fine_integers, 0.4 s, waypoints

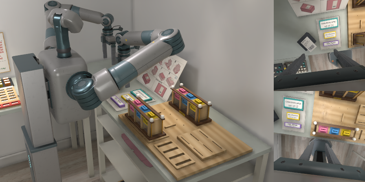R 391 75 265, 0 1 -100, 1 -100 -1, 49. L 455 445 269, 0 0 -100, 0 -100 0, 128. Base. Camera -306 -1423 1040, 41 80 -45, 89 -46 -1
39091,7528,26456,-31355,-83,-70,4919,45527,44464,26919,31398,9,-24,12800,0,0,0

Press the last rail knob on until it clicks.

37605,5839,28907,-31373,-92,36,12349,45548,44500,26867,31409,13,-9,12800,3,-4,4
